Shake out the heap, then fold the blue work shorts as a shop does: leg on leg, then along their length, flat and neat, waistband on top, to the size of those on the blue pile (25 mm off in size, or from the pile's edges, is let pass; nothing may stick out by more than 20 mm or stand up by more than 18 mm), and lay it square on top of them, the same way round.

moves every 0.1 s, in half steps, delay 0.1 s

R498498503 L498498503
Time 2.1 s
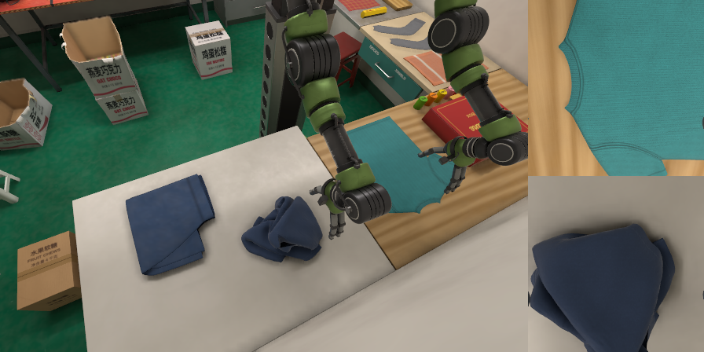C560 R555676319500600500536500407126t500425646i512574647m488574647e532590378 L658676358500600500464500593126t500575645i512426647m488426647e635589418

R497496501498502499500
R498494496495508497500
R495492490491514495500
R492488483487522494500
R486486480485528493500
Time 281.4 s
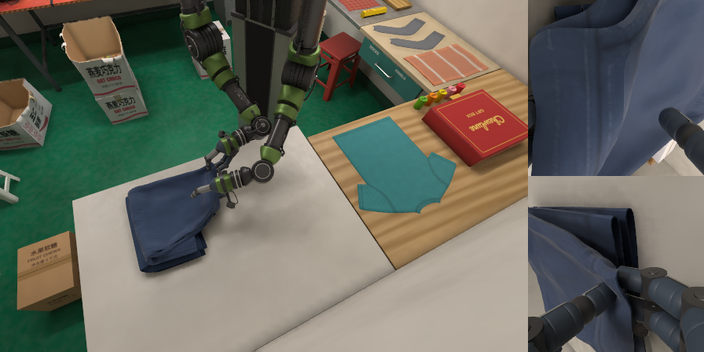C560 R461699369440567457562573528000t500492642i512507644m488507644e456627450 L458701341431572495434433466058t500537645i512462646m488462646e536631420

R502510501 L520498470490496501500t500502500i500501500m500501500
R501510503 L520498470490496501500t500499500i500503500m500503500
R501510503 L522498471490496501500
R501510503 L521500473490496501500t500498500i500503500m500503500
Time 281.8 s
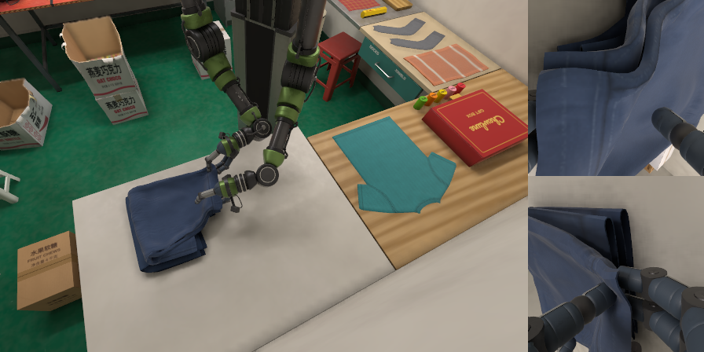C560 R461701369440567457562573528000t500492642i512507644m488507644e458626449 L462701335430571489435431468055t500536645i512464646m488464647e535631419

R501510503 L518502478490496501500t500495500i500503500m500504500
R501510503 L513504482t500498500m500502500
R501508503 Lt500494499i500504499m500505499
L503500495498500499500t500501500i500501500m500500499
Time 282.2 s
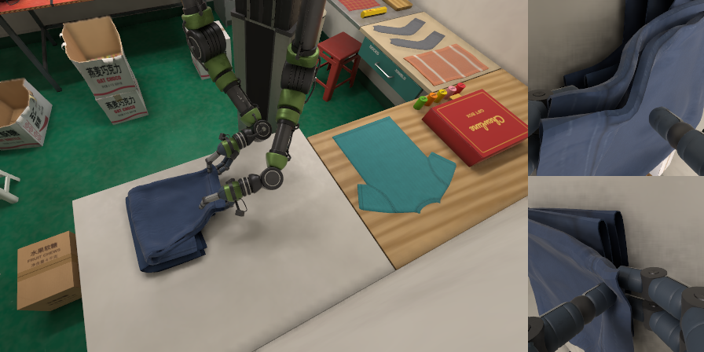C560 R461703369440567457562573528000t500492642i512507644m488507644e459625447 L465701331430570484436429471049t500533645i512467646m488467647e534631417

Lm500499500
Li500499501m500498501
hold
hold
hold
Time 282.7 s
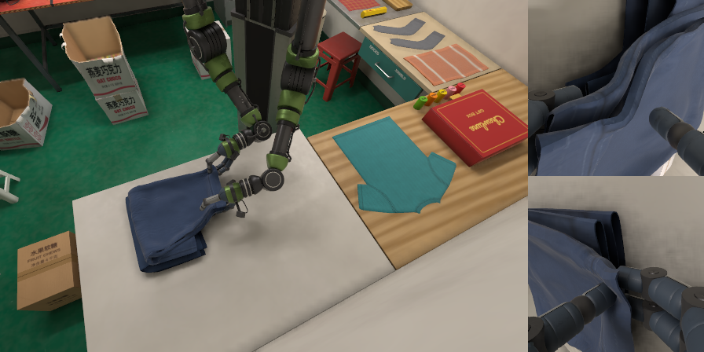C560 R461703369440567457562573528000t500492642i512507644m488507644e459625447 L465701331430570484436429471050t500534645i512467647m488467647e534631417

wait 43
L502500504t500498501i500503500m500503500
L503502502t500495499i500504499m500504499
L505502503t500497500i500503500m500504500
L505502503t500495499i500504499m500504499
L505502503t500486497i500511498m500511498
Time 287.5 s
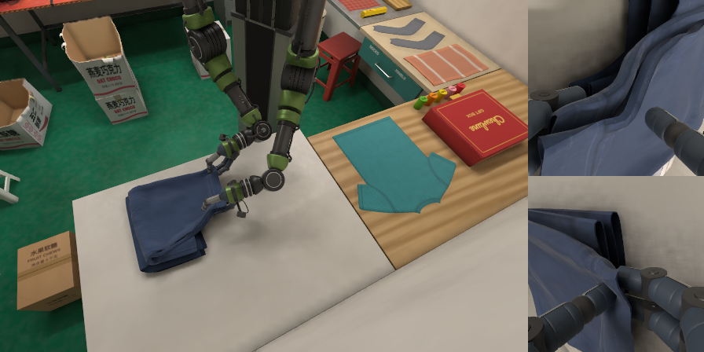C560 R461703369440567457562573528000t500492642i512507644m488507644e459625447 L466702331430570484436429471042t500530645i512470646m488470647e534631417

L504504505t500496500i500505500m500505500
L504504505t500497501i500504501m500504501
L504502505t500499502i500503501m500503501
L505502503m500504500
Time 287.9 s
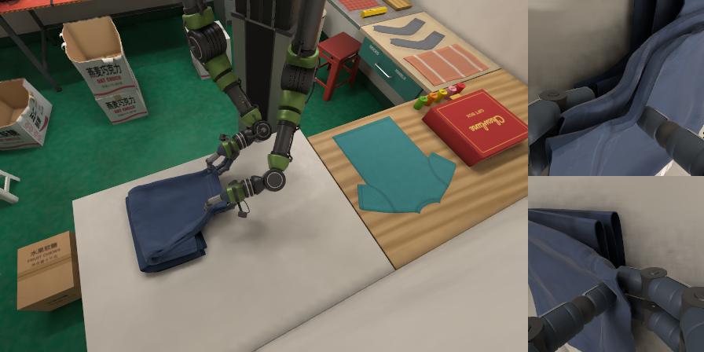C560 R461703369440567457562573528000t500492642i512507644m488507644e459625447 L467703331430570484436429471030t500524645i512477647m488476647e534631417

L505502503t500495499i500505499m500505499
L505504503t500483493i500514495m500514495
L504504505t500473486i500522491m500522491
L506502506t500474486i500522491m500522491
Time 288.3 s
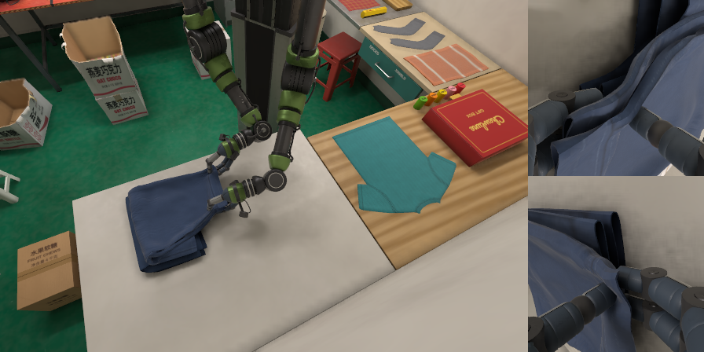C560 R461703369440567457562573528000t500492642i512507644m488507644e459625447 L468703332430570484436429471002t500508640i512489643m488489643e534631417

L506502506t500482491i500516494m500516494
Lt500485493i500514495m500514495
Lm500513495
Lt500486493i500513495m500512495
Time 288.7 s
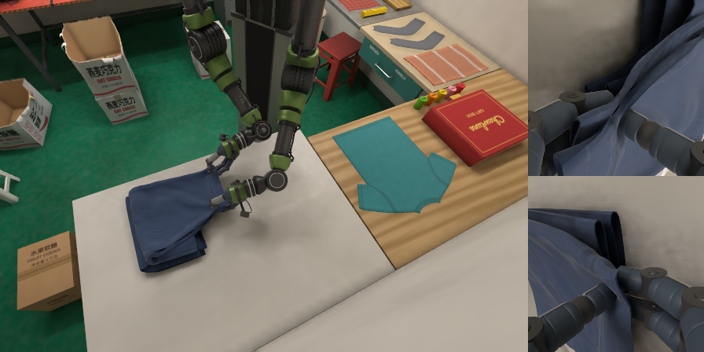C560 R462703369440567457562573528000t500492642i512507644m488507644e459625447 L468704332430570484436429471000t500507641i512490644m488491644e534631417

Lt500484492i500515494m500514494
Lt500482491i500516493m500515494
Lt500482490i500517493m500516493
Lt500481490
Lt500481489m500517492
Li500518492
Lt500480489
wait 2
R498494503t500519489i500484492m500485492
R498488503t500508496i500495497m500495497
R496486502t500493502i500508501m500508501
R495488501t500489504i500510503m500510503
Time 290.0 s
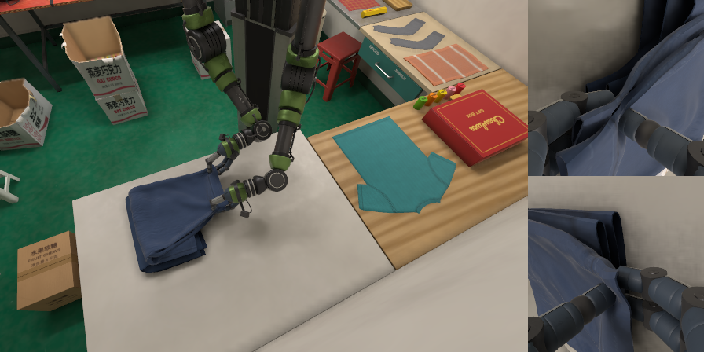C560 R461702369440567457562573528000t500492642i512508644m488508644e458626448 L468704332430570484436429471000t500507641i512491644m488491644e534631417

R493492500t500482504i500516502m500516502
R493494500t500489503i500510502m500509502
R490500497502500497500t500491500i500509500m500509500
R489506495502500492500t500497500i500503500m500504500
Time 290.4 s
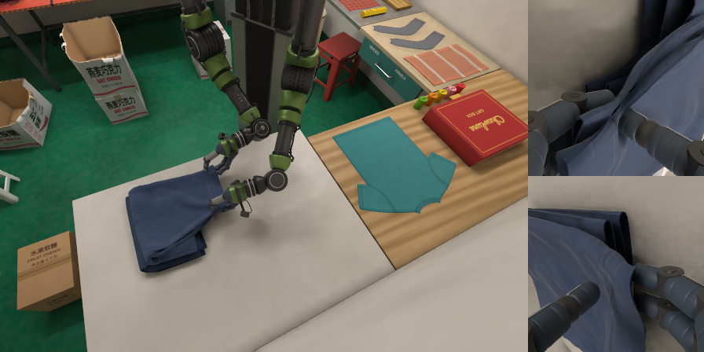C560 R460701369440567457562573528028t500477646i512522647m488521647e457627449 L468704332430570484436429471000t500507641i512491644m488491644e534631417

R483514494t500495500i500505500m500506500
R478516494
R473514491t500495500i500506500m500505500
R471510490i500504500
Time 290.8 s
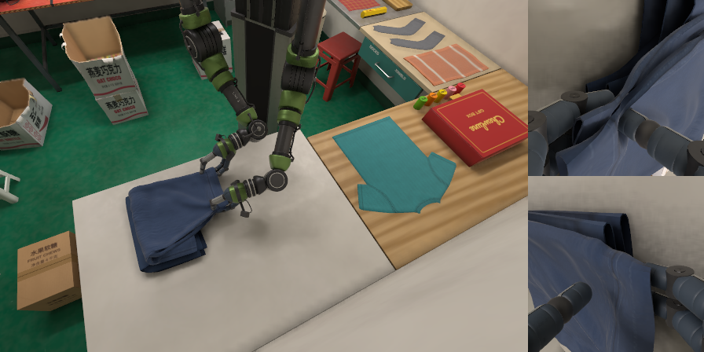C560 R457703367442570458564571529038t500472646i512527647m488527647e455627449 L468704332430570484436429471000t500507641i512491644m488491644e534631417

R470504488t500497500i500503500m500503500
R470498488t500498500i500502500m500502500
R473490491
R478486494
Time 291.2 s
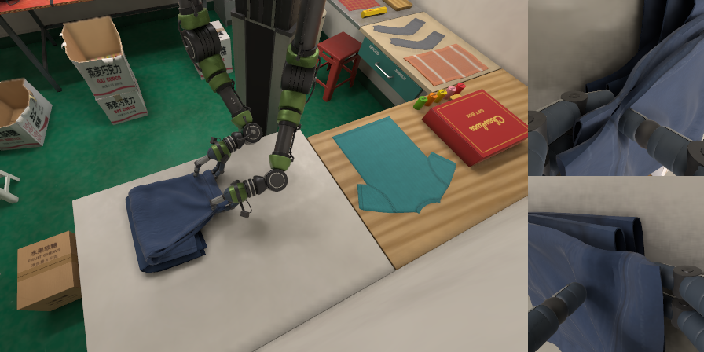C560 R453704365442570458564571529045t500469646i512531647m488531647e453627449 L468704332430570484436429471000t500507641i512491644m488491644e534631417

R488488497
hold
Ri500499499
hold
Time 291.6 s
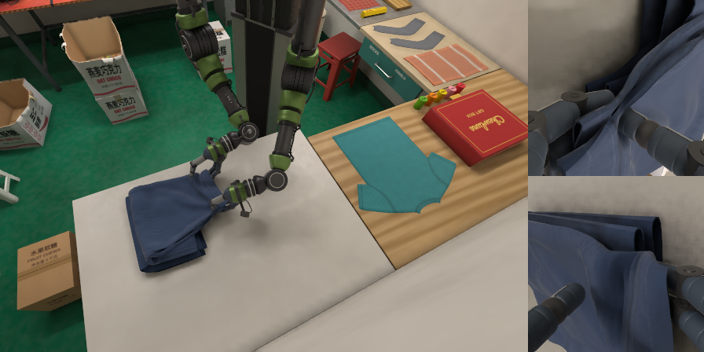C560 R451703364442570458564571529046t500468646i512532647m488531647e452628450 L468704332430570484436429471000t500507641i512491644m488492644e534631417

hold
R501504503t500498500i500501500m500502500
R502510504t500495500i500503500m500505500
R506516506499500502500i500504500m500506500
R507516504500500504500t500496500i500504500m500506500
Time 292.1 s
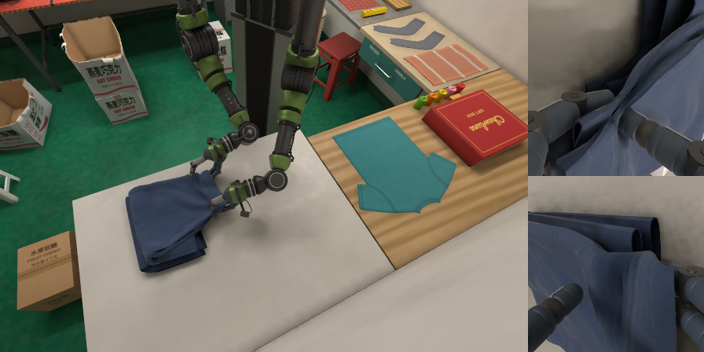C560 R451704364442570458564571529053t500465646i512535646m488535647e453627449 L468704332430570484436429471000t500507641i512491644m488491644e534631417

R505512503t500497500i500504500m500505500
R499508502m500502500
R494504499i500501501m500499500
R489500498i500499501
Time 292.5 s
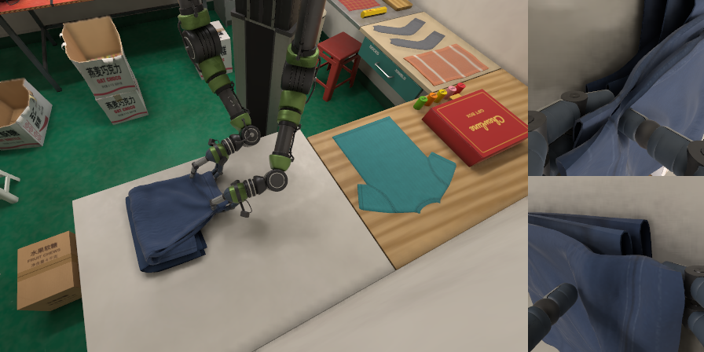C560 R451706364441569458563572529059t500462646i512539646m488539647e455626447 L468704332430570484436429471000t500507641i512491644m488491644e534631417

R489498498
Ri500498500
hold
Ri500498499
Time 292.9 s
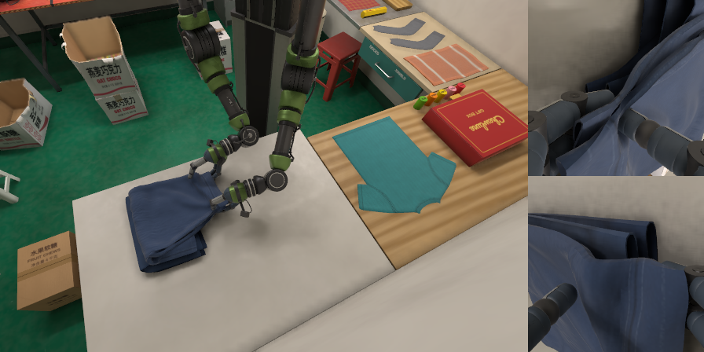C560 R450706364441569458563572529059t500462646i512538647m488538647e454626447 L468704332430570484436429471000t500507641i512491644m488491644e534631417

Ri500498499
hold
R499496502t500503500i500498500m500498500
R500490500499500497500t500506499i500496500m500495500
R498486499t500502500i500499501m500499500
R498482499t500510498i500491499m500492499
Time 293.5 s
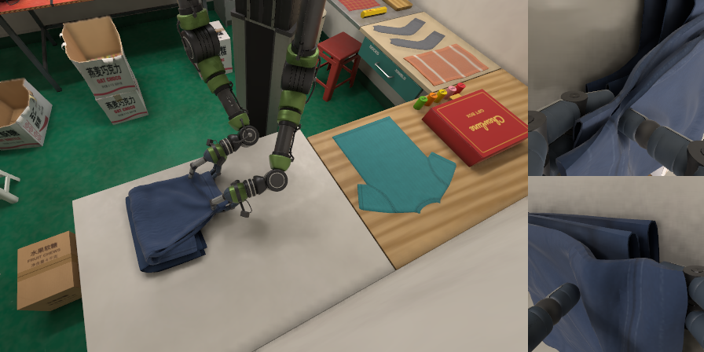C560 R450705363442569458564571529053t500466645i512536646m488536647e454627448 L468704332430570484436429471000t500507641i512491644m488492644e534631417

R499484502501500498500t500519495i500483497m500484497
R501486503t500527491i500477495m500477495
R502490504t500498502i500499501m500499501
Rt500497503i500500501m500500501
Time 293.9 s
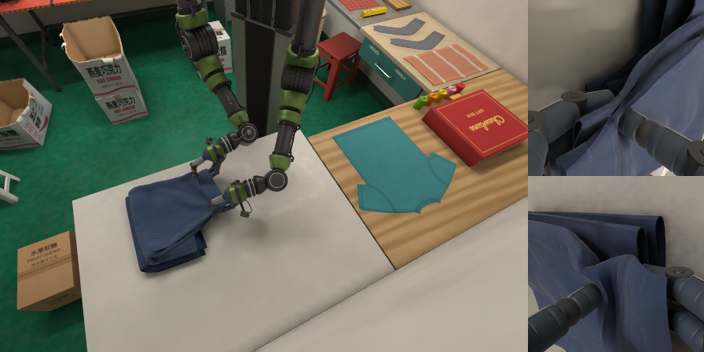C560 R450702363442570458564571529017t500486640i512520644m488520644e452628450 L468704332430570484436429471000t500507641i512491644m488492644e534631417

R504496505t500502502i500497501m500497501
R504500505t500509498m500492499
R507500504t500512496i500490498m500489498
R507502504t500507498
